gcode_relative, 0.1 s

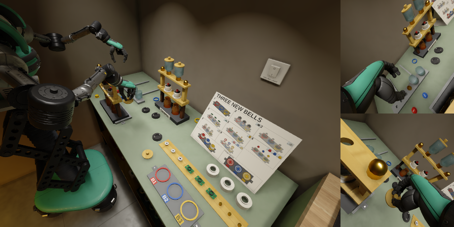R 433 -188 957, 0 0 -100, 97 25 0, 7, tips 15 33 124, 24 54 126, 7 57 125, -10 43 56, -22 41 51. L 521 113 1063, 0 0 -100, -94 34 0, 46, tips 15 -16 124, 24 -77 126, 6 -77 125, -10 -41 65, -22 -39 58. Base. Camera 173 -912 1443, 48 61 -62, 80 -59 4

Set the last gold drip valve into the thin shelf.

T1 G91 G1 X0.0 Y0.0 Z0.0 A0.0 B0.0 C0.0 S0.0
T2 G91 G1 X14.1 Y8.5 Z-14.1 A0.0 B0.2 C-1.2 S45.8
